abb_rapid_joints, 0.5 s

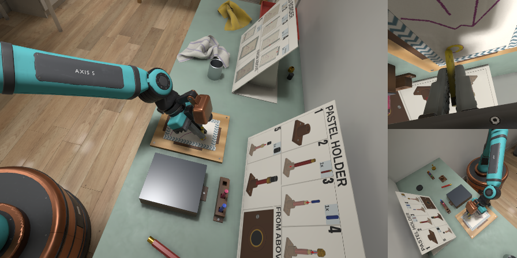R joints -45 14 106 -58 40 88, 710 483 54, 73 -4 -68, 6 100 0, 9. Camera 735 85 662, -7 55 -83, 96 27 9
MoveAbsJ [-45.3,14.4,105.7,-57.7,40.3,88.0], vmax, fine, tool0;
g_MoveTo 8.9;

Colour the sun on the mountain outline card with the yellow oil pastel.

MoveAbsJ [-45.3,15.9,103.7,-57.6,40.6,87.6], vmax, fine, tool0;
g_MoveTo 0.0;
